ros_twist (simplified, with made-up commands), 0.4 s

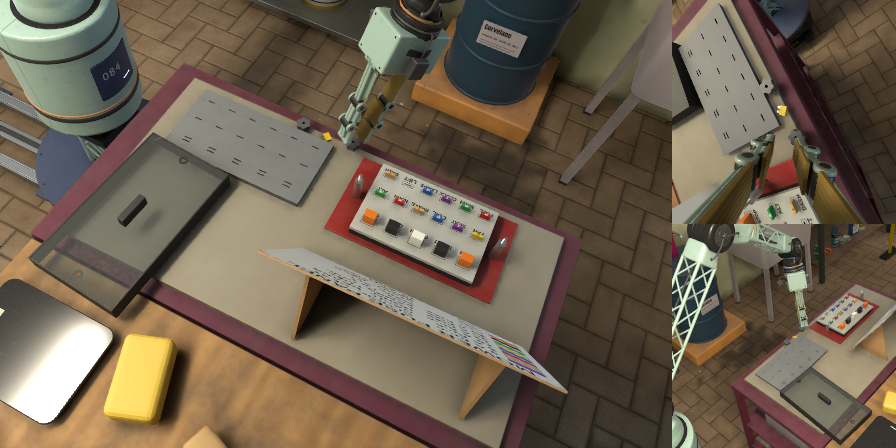R 809 -44 939, -17 -32 -93, 56 75 -36, 32. Base. Camera 1022 -716 1800, -16 47 -87, 89 44 8

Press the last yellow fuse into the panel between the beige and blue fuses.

twist: {linear: {x: -0.090, y: 0.011, z: -0.017}, angular: {x: 0.28, y: -0.50, z: -1.33}}
gripper: {position: 0.032}
cmd_vel: {linear: {x: 0.000, y: 0.000}, angular: {z: 0.000}}
